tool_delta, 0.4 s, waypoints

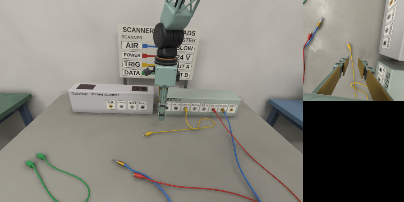R 66 397 599, 1 100 1, 2 -1 100, 40. Camera 507, 3 49 87, 100 -5 0

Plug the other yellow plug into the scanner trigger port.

R554468524501501443500
